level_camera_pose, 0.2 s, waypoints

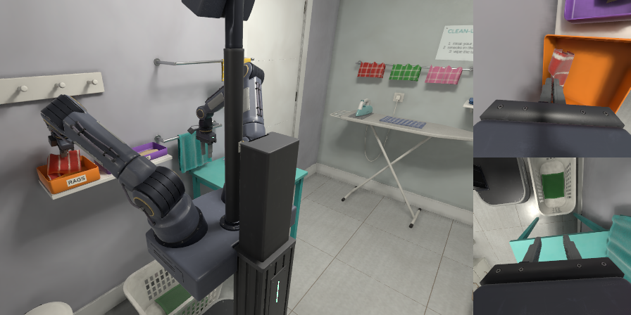R -152 545 1287, 0 100 0, -71 0 71, 44. L -743 452 1056, -39 84 37, 62 53 -58, 3. Base. Camera 796, 0 40 92, 100 -1 0
R462636572500600500429500571044 L314613514461584537562553442003 B500500500

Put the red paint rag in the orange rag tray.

L317616512465587533564549440004
